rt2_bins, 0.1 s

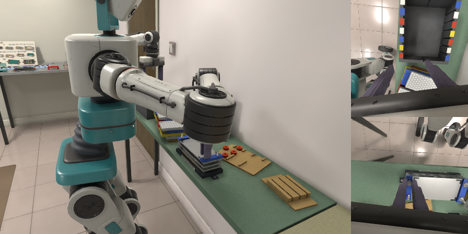R 340 -245 93, 6 1 -100, -3 100 1, 15. L 301 335 177, 0 0 -100, 94 35 0, 91. Base. Camera 1 -863 500, 32 87 -37, 94 -33 2

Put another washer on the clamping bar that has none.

0 128 128 125 128 128 128 231 128 128 128 128 128 128 74 128 128 128
